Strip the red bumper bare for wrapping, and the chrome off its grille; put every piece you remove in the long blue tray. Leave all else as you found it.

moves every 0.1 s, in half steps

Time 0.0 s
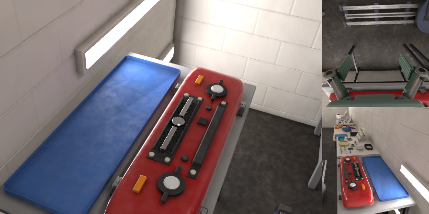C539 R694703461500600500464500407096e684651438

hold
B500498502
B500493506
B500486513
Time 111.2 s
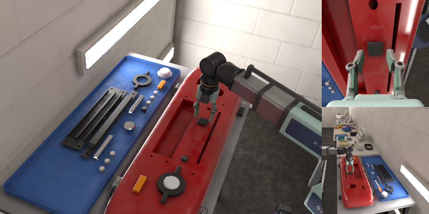C539 R559723516500600500593500463048e577669499

R500536500
R500532500
hold
R500510500
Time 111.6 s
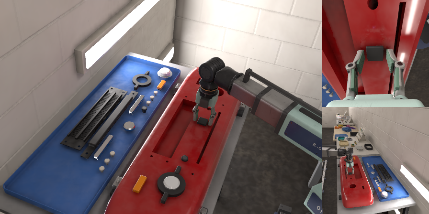C539 R559728516500600500593500463048e577673499

hold
R500502500500500500472
R500500500
hold
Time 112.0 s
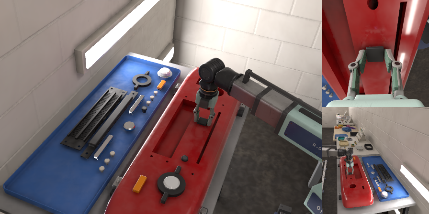C539 R559729516500600500593500463035e577673499

hold
R502498500
R502492500
R502482500
R502466500
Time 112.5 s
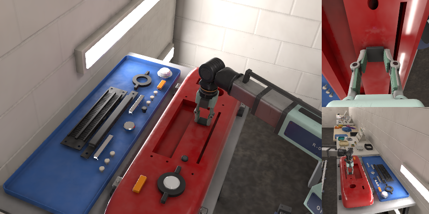C539 R559728516500600500593500463035e577673499

R500460500
R498468500
hold
hold
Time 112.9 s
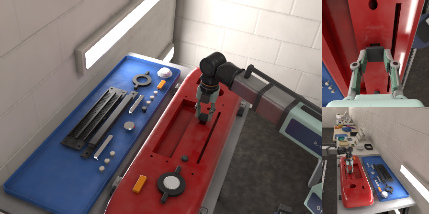C539 R559723516500600500593500463035e577668499

hold
hold
R473496509
R442492521
R408488534
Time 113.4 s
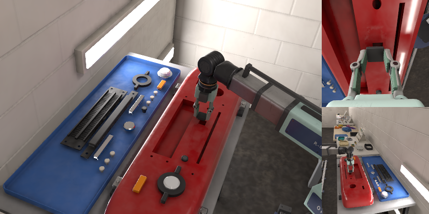C539 R557722517500600500593500463035e573668500

R388488540
R378492544
R375496544
R375502544
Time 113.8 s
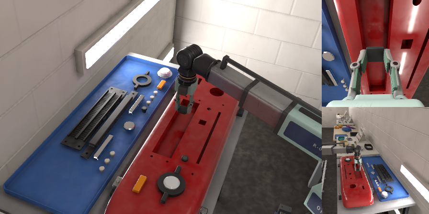C539 R537721524500600500593500463035e555666508

R375508546
R377516544
R377526544
R382540543
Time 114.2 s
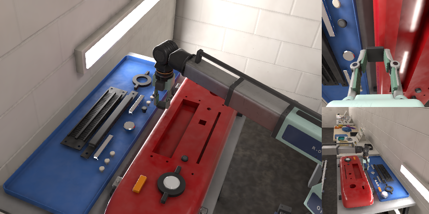C539 R516723531500600500593500463035e536668516

R388554540
R404576534
R421592528500502500500
R446594519
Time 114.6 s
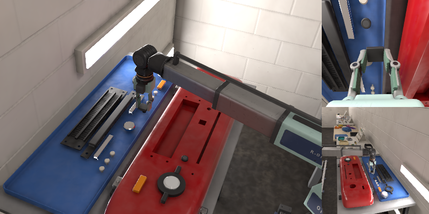C539 R500733537501600500593499463035e519677523

R467588512
R485566506
R496546500
R500526500
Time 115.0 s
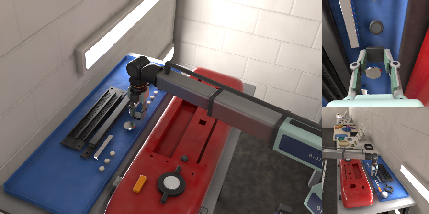C539 R495746539501600500592499462035e515688524

R500514498500500500513
hold
hold
hold
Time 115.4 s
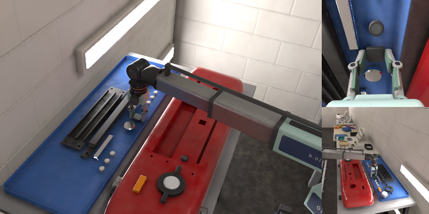C539 R495747539501600500592499462048e515689524

hold
hold
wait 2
R502470500
R503440496
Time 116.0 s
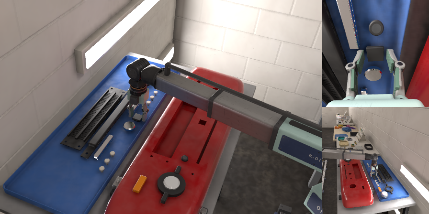C539 R495746539501600500592499462048e515689524

R515408476
R530400450500500500488
R549408421
R560424402
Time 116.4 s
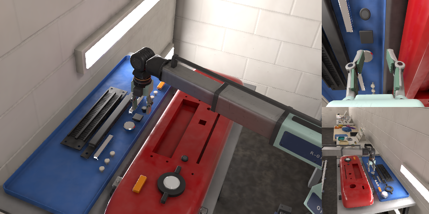C539 R500730531500600500593500462043e519676518

R569444389
R572458382
R574468380
R576476380
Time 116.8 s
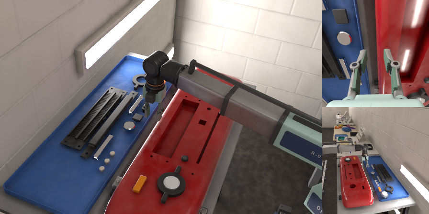C539 R511724514500600500592500462036e531669500

R575480378498498500500
R575486376
R575492376
R575496376
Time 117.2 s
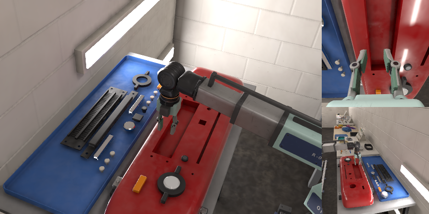C539 R524721491500600500593500463036e544666482

R577500375
R576504380500500500500
R565510395
R552514417
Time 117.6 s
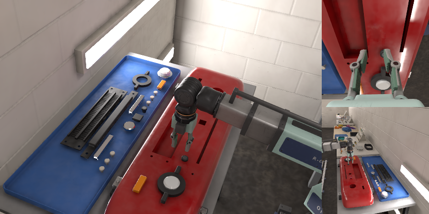C539 R536721472500600500593500463036e557667464

R532512448
hold
hold
hold
hold
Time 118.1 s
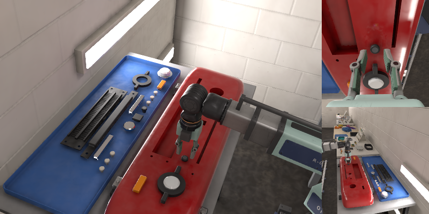C539 R539723468500600500593500463036e562668458

R500514500
R500528500
R500536500
R500532500
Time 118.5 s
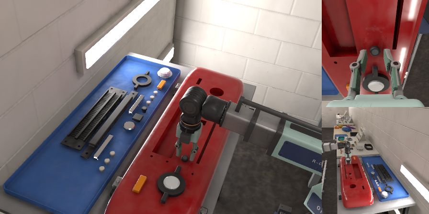C539 R539726468500600500593500463036e562671458

R500520500
hold
hold
R500500500500500500464
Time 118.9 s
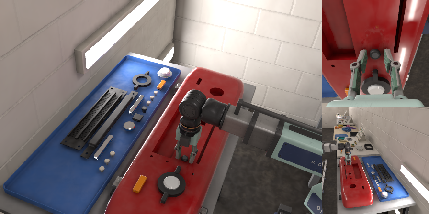C539 R539728468500600500593500463036e562673458

hold
hold
hold
hold
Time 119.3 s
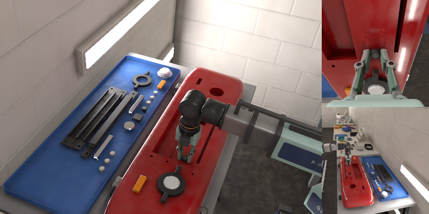C539 R539728468500600500593500463022e562673458

R502492498
R502480498
R502460498
R500444500
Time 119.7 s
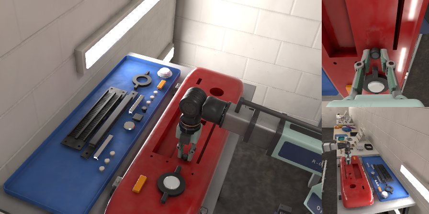C539 R539725468500600500593500463022e562671458

R500456500
hold
R500492500
hold
hold
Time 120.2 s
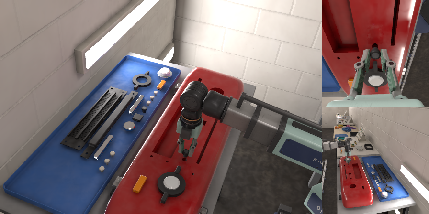C539 R539720468500600500593500463022e562667458

R471490514
R441482530
R403482548
R382488559
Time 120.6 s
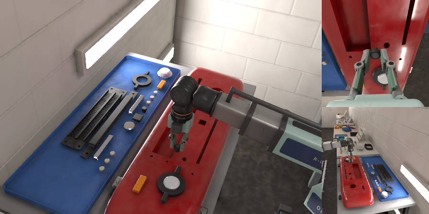C539 R529718472500600500593500463022e554665461

R369498565
R365508565
R365518565
R367528565
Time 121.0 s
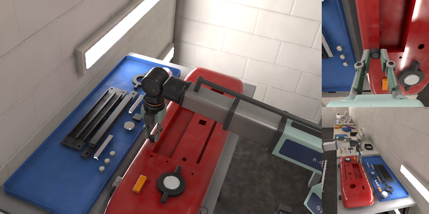C539 R508719483501600500593499463022e533665472

R369540565
R375552562
R384572557
R399586549
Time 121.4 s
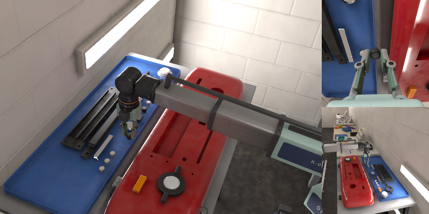C539 R490727492501600500593499463022e512671482

R426594536
R453590524
R477572511
R493550505
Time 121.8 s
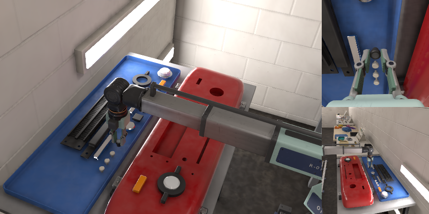C539 R479742497500600500593500463022e502684487

R498530500
R500514500500502500513
hold
R500502500
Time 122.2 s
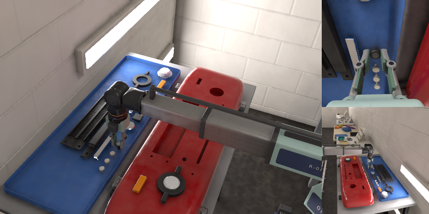C539 R479745497500600500592500462029e502687487

hold
hold
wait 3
R500472500
R505442495
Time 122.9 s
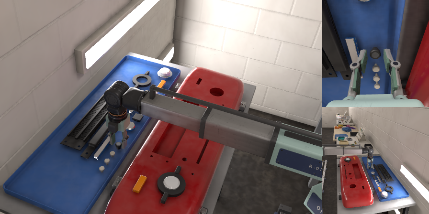C539 R479745497500600500592500462036e502687487

R524414481
R546406462500500500491
R569416443
R586430429
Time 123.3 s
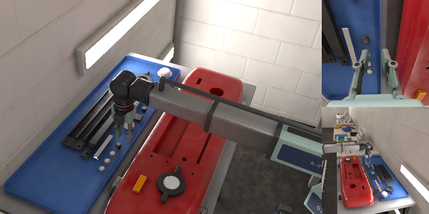C539 R485730492500600500592500462028e508675482

R597446421
R602458417
R604468414
R606474414
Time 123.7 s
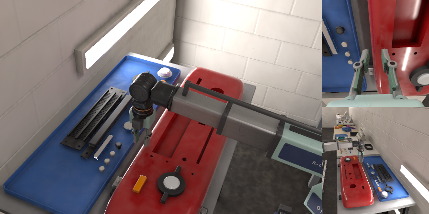C539 R503722477500600500592500462027e524668470

R606480412500498500500
R608486412
R608490412
R604494414
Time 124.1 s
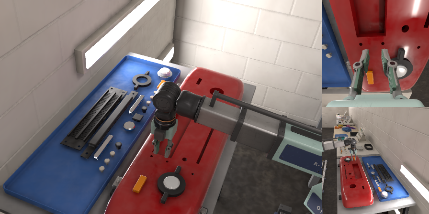C539 R521720463500600500593500463027e542666456

R591502424
R573510440
R546510462
hold
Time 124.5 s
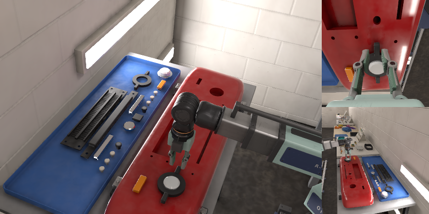C539 R532720454500600500593500463027e556667446

hold
hold
hold
R500520500
R500540500
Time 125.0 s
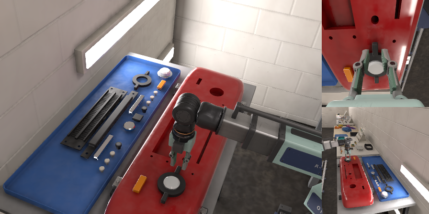C539 R533721453500600500593500463027e556667446

R500546500
R500536500
R500520500
hold
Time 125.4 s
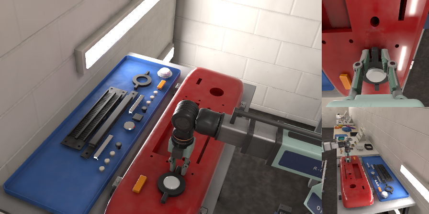C539 R533728453500600500593500463027e556673446

hold
R500502500500500500473
hold
hold
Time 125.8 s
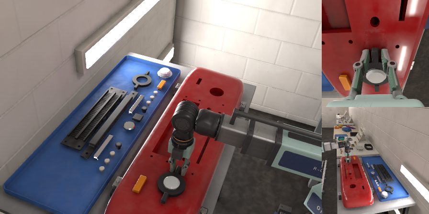C539 R533728453500600500593500463021e556673446

hold
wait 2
R502498500
R502490500
R502478500
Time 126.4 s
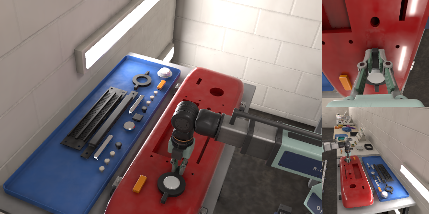C539 R532728453500600500593500463013e556673446

R502452500
R500434500
R498444500
hold
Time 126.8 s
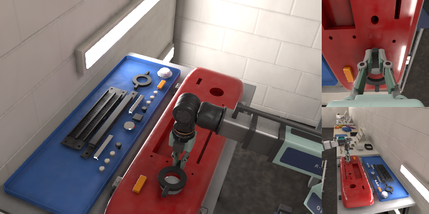C539 R533721453500600500593500463013e556666446

hold
R500498500
hold
hold
R469496508
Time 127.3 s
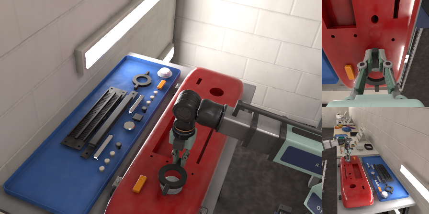C539 R533718453500600500593500463013e556665446

R436492516
R396494525
R373502532
R361510534
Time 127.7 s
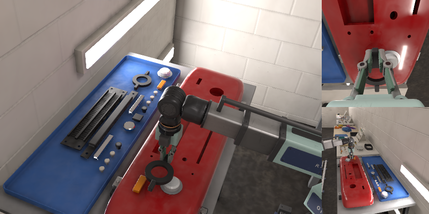C539 R519717456500600500593500463013e543664449

R357516536
R357520534
R357522536
R359526534
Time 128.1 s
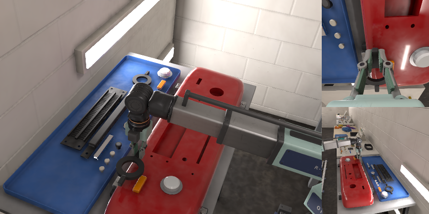C539 R499720462501600500593499463013e520666455

R359530536
R361536534
R361540536
R363546533
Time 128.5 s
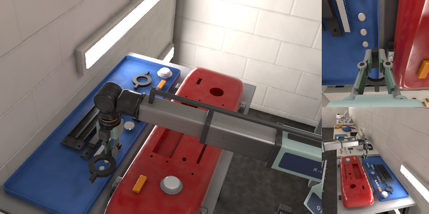C539 R473726468501600500593499463013e497670461

R365552533
R371562532
R381572531
R406580524
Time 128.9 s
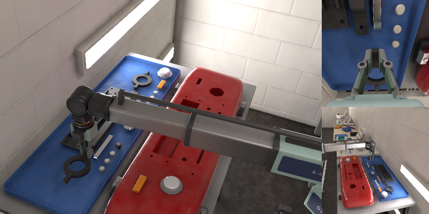C539 R454734473501600500593499463013e476679466

R436578516
R467564508
R486546504
R496528500
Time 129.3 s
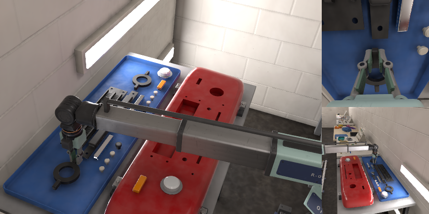C539 R444746475500600500593500463013e467689468

R500516500500502500514
hold
hold
hold
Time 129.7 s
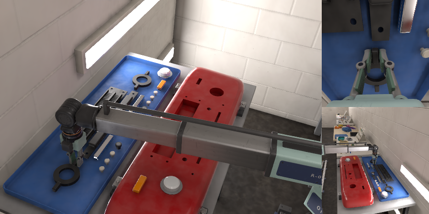C539 R444749475500600500592500462026e467690468

hold
hold
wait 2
R502472500
R508444497
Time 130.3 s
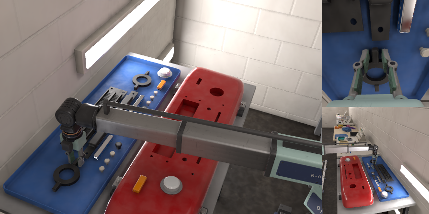C539 R444747475500600500592500462027e467690468

R532420486
R563416472500500500538
R592426460
R609436452
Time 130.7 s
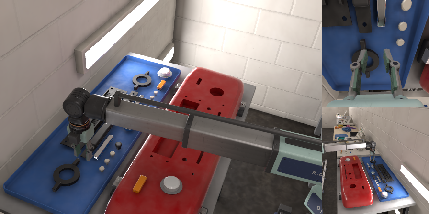C539 R454734471500600500592500462045e475678465

R615448449
R618456447
R620462447
R620464447
